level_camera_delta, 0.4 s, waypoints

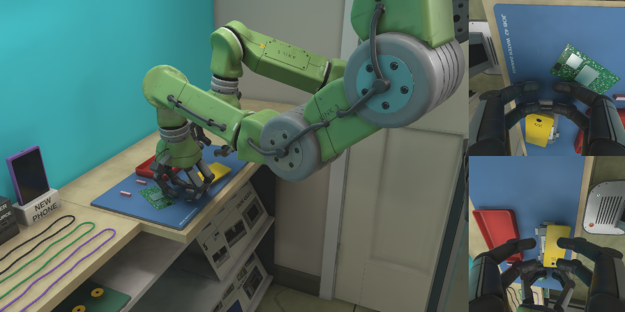R -62 408 881, -21 98 -3, 88 18 -43, 28, tips 18 -22 130, 18 22 130, -18 22 131, -18 -22 131. L -116 466 783, 6 99 12, -90 0 43, 14, tips 18 15 131, 18 -15 131, -18 -16 131, -18 15 131. Camera 1325, -1 43 90, 100 2 0

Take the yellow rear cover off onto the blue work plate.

R501508490504506497518t500490502i500509500m500510500r500490500 L500501500498500501501t500500500i500500500m500501500r500500500
